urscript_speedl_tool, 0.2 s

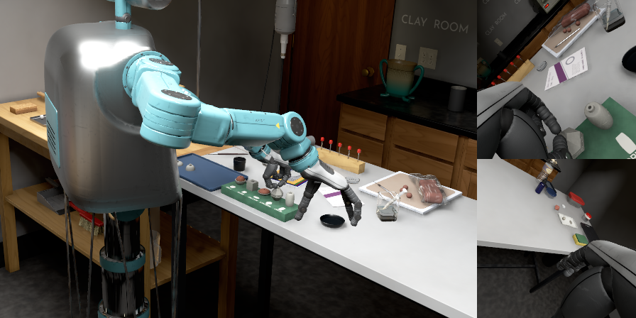R 216 607 1282, 0 100 1, 100 0 -2, 96, tips 15 -12 123, 21 106 124, 4 106 125. L 149 765 1802, 4 100 3, -74 5 -67, 0, tips 18 -35 106, 19 -54 108, 6 -44 69. Base. Camera 829, 1 35 94, 100 -4 0

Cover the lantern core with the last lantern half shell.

speedl(in_tool([0.000, 0.000, 0.000, 0.00, 0.00, 0.00]), a=5) # right
rq_move(0) # right
set_thumb([0.000, 0.000, 0.000]) # right
set_index([0.000, 0.000, 0.000]) # right
set_middle([0.000, 0.000, 0.000]) # right
speedl(in_tool([0.000, 0.000, 0.004, 0.00, 0.00, 0.00]), a=5) # left
rq_move(255) # left
set_thumb([-0.001, 0.010, 0.005]) # left
set_index([0.000, -0.009, 0.002]) # left
set_middle([0.000, 0.000, 0.000]) # left
set_base([0.000, 0.000, 0.00])
